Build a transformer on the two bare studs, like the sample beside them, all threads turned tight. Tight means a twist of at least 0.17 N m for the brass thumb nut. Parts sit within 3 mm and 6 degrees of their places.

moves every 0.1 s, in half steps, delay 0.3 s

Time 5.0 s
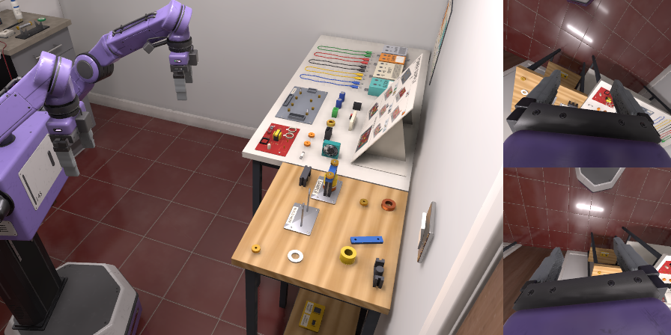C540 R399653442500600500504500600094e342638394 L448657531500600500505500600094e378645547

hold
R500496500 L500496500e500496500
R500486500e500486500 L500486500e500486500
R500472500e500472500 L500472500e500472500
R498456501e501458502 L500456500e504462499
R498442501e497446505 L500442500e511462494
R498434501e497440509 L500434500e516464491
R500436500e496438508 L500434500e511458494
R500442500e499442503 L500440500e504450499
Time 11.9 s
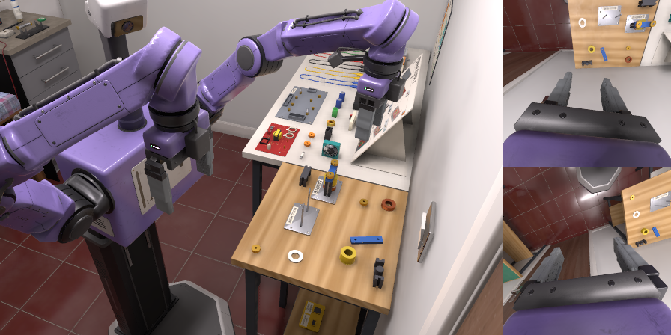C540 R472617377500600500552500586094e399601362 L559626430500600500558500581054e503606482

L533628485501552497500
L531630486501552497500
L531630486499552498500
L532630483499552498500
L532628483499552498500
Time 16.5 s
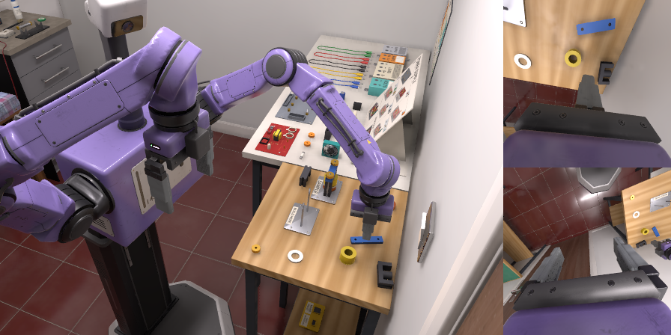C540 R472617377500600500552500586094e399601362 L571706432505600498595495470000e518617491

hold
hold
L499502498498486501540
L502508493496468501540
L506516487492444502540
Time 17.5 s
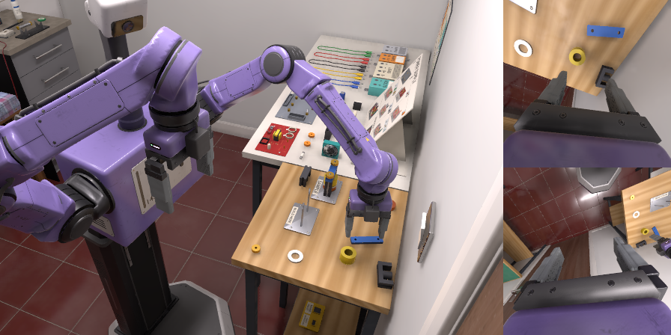C540 R472617377500600500552500586094e399601362 L571707432504600496600496497080e517616490

L524534476487400494500
L527534473487400492500
L531534471491404490500
L533534473491412490500
L530530476495430491500
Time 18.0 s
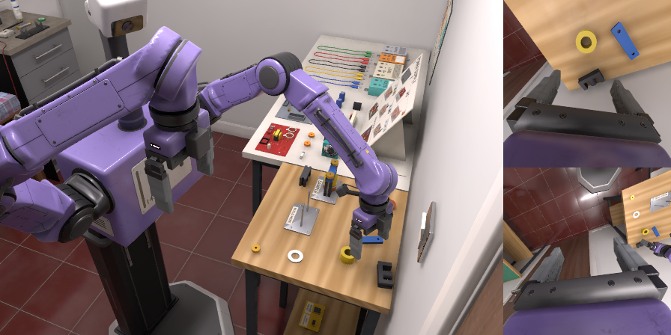C540 R472617377500600500552500586094e399601362 L575714427510599491575498566094e514618480

L524522482496448493500
L513512489498470494500
hold
hold
hold
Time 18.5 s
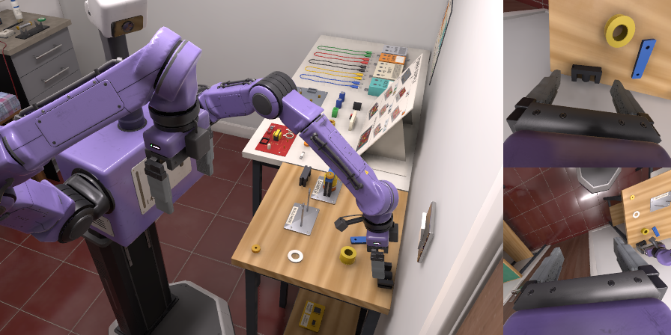C540 R472617377500600500552500586094e399601362 L581721421521598495524500597094e511626468

hold
L502516499
L506534500
L510552499
L514556498
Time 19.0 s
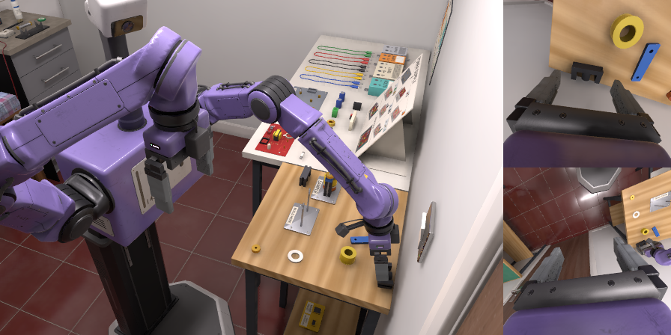C540 R472617377500600500552500586094e399601362 L582721421523597496518500598094e510627466

L514556498
L512546498
L506530500
hold
L500502500498500501500
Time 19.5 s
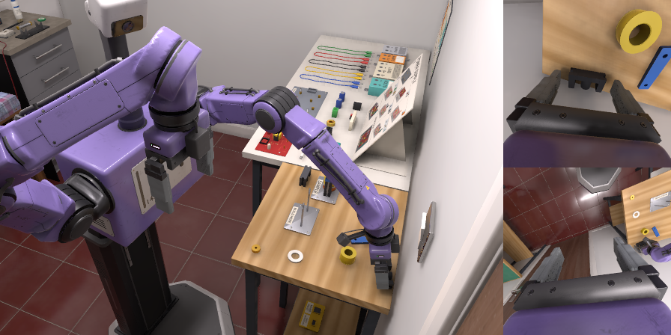C540 R472617377500600500552500586094e399601362 L584731420522597496518500598094e513634465

L500500500
hold
L500500500500500500460
L500500500500500500460
L500500500500500500460
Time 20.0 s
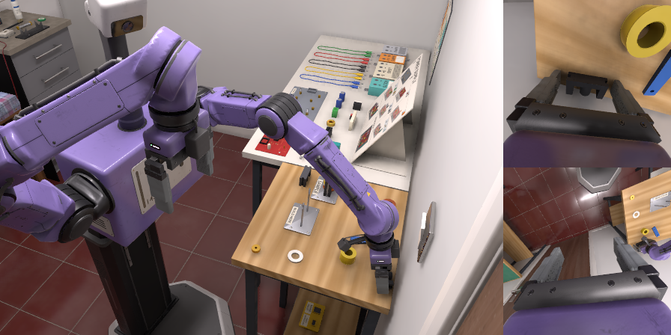C540 R472617377500600500552500586094e399601362 L585735420522597495518500598094e515638465

L500500500500500500460
L498496501500500500490
L495482504500500500490
L488462508500502500490
L483444518500512500500
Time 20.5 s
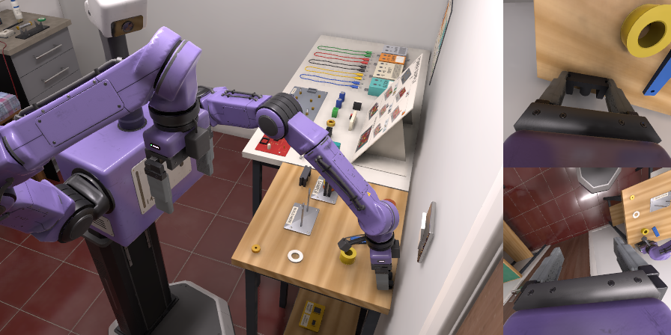C540 R472617377500600500552500586094e399601362 L585735420522597495518500598070e515638465

L479436534500524500500
L485446557500546500500
L491462578500566500500
L496480598501586502500
L496490606501598502500
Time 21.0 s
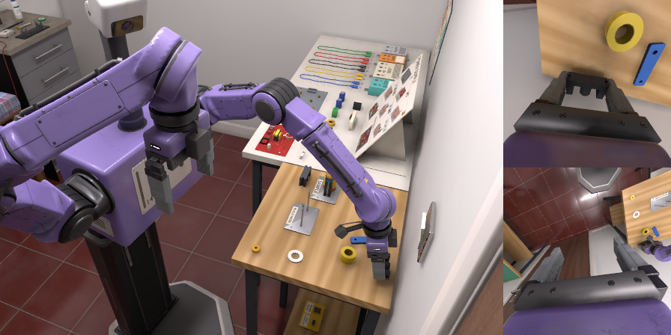C540 R472617377500600500552500586094e399601362 L582726424522597494527500596070e513629468

L497496610500604500500
L497500608500604500500
L496502606500604500500
L496506604500602500500
L498508597500596500500
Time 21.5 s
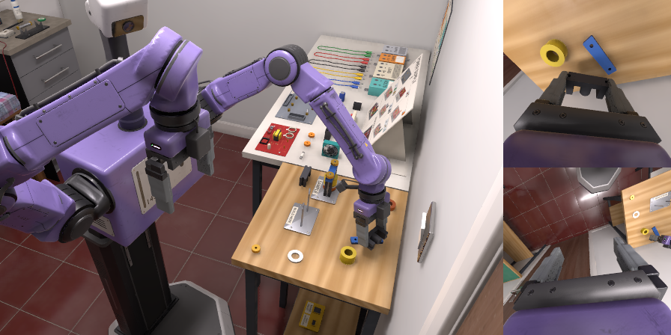C540 R472617377500600500552500586094e399601362 L581722445513597481581501559070e520618493

L498516587500584500500
L499530568502562499500
L497544551502538499500
L498550532500518500500
L498546520
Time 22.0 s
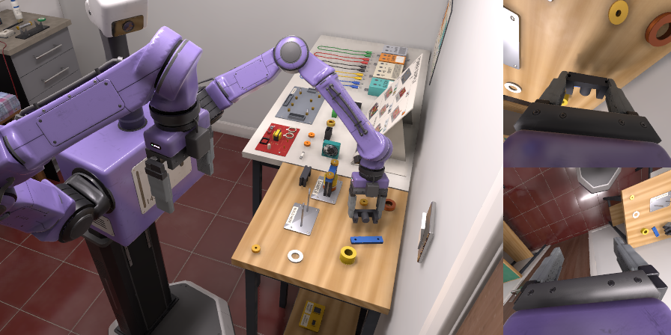C540 R472617377500600500552500586094e399601362 L580724466497597477600501492070e526624520

L499534509
L499520504
L499510503
hold
hold
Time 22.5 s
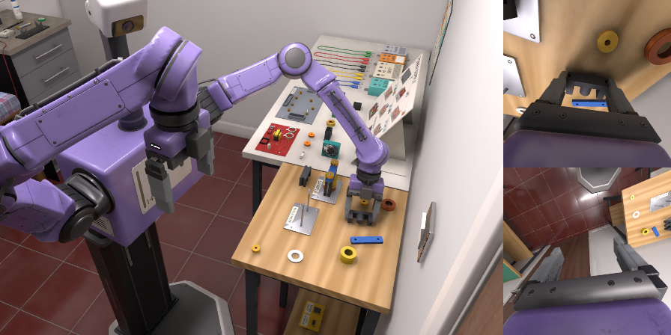C540 R472617377500600500552500586094e399601362 L580734472495597478598501480070e528631525

hold
L500500500500500500520
hold
hold
hold
L499498498504500499500
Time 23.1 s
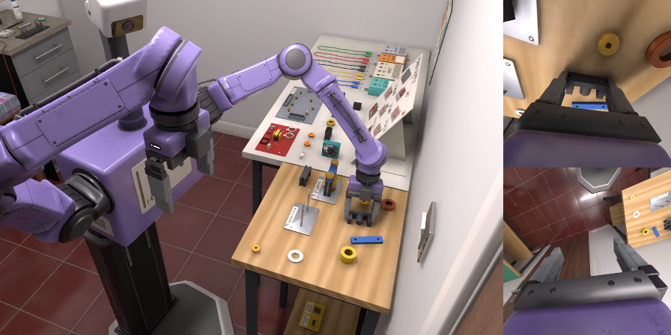C540 R472617377500600500552500586094e399601362 L580735472495597478598500480071e529631525

L500498500515500495500
L500496500531500492500e498474440
L500494500547500489500
L499492498559500487500
L499490498567500485500
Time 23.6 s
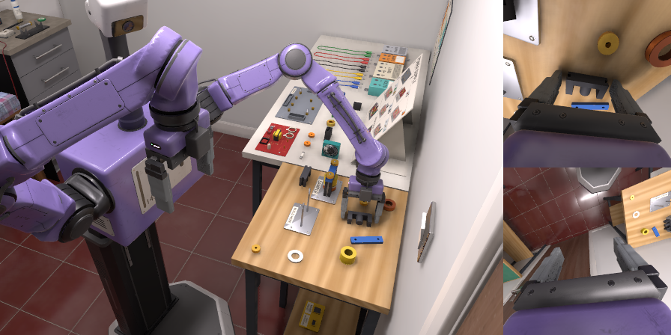C540 R472617377500600500552500586094e399601362 L580735472496598480598500480090e529631523

L500490500573500485500
L501492502575500484500
L500494500575500484500
L500498500573500485500
L500500500569500484500
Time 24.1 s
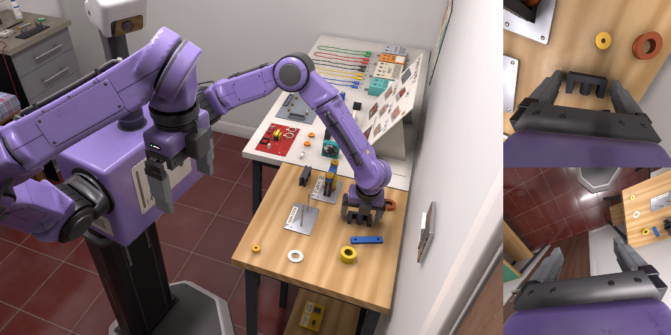C540 R472617377500600500552500586094e399601362 L580733472506596528598500480090e526625498

L498502501559500487500
L497502499549500489500
L500502500532502494500
L500500500
hold
